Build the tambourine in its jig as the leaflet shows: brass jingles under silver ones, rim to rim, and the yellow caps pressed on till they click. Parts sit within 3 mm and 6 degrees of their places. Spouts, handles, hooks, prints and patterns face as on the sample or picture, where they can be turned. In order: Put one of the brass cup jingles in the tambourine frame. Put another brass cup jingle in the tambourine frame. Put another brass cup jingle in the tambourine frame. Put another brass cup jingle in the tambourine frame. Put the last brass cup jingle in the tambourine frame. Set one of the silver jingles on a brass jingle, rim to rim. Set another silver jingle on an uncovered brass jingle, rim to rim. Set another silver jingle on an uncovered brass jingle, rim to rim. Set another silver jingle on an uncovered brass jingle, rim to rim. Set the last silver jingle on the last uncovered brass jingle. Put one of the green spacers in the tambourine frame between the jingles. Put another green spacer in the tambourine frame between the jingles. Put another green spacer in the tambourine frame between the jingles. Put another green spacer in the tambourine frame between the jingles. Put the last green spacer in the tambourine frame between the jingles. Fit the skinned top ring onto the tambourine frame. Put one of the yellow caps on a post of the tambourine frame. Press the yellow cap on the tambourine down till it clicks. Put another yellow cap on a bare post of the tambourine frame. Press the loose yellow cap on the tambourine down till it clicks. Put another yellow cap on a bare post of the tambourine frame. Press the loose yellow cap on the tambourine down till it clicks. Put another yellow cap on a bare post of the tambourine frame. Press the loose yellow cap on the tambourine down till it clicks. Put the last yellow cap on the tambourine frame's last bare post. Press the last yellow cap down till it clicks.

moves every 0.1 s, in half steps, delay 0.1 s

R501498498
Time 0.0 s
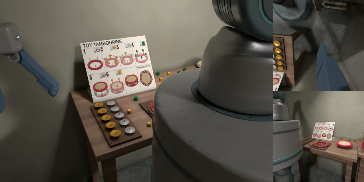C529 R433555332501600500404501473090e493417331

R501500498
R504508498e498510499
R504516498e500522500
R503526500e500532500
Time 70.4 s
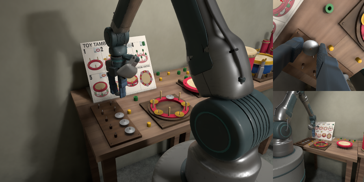C529 R487608436504600496579495439034e521477378

R608502502500484497500
R604514501500486497500
R594522501501488498500
R577526502501490498500
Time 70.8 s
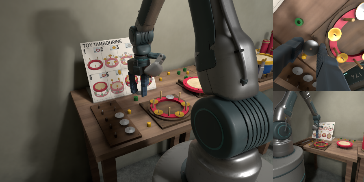C529 R510610437504600496586495449034e531474378

R557524502501492498500
R536518500
R521510499
hold
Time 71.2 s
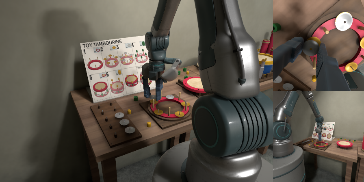C529 R521614437504600497588495453034e534475381

hold
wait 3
R498498499
hold
hold
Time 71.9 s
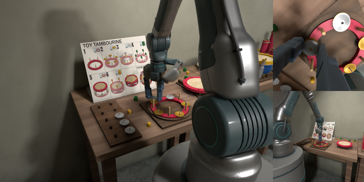C529 R521615437504600497588495453034e534476381

R500504497
R500512497
R501514498
R501512498
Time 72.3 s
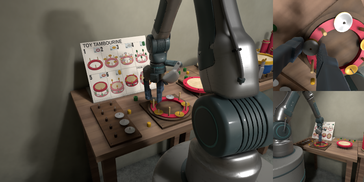C529 R521617437504600497588495453034e533477383

R500508497
R500504497
hold
hold
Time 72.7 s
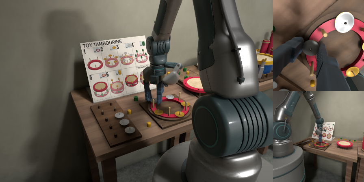C529 R521618437504600497588495453034e533477383

R500494497
R500486497
R500482500
R500482500
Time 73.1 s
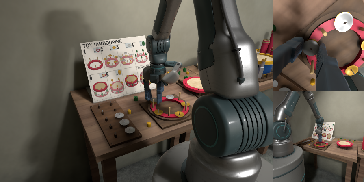C529 R521616437504600497588495453034e533476382

R501488498
hold
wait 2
R500504497
R500512497
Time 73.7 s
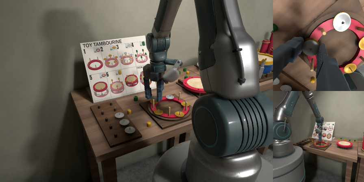C529 R521615437504600497588495453034e534476382

R501514498
R501512498
R501508498
R500504497
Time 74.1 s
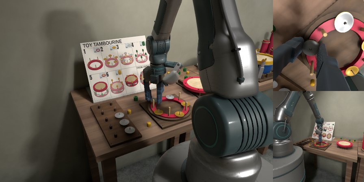C529 R521618437504600497588495453034e533477384

hold
hold
R500498500
hold
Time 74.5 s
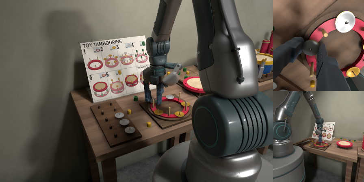C529 R521619437504600497588495453034e533477384

R501498498
hold
R501498498500500500510
R501498498500500500507
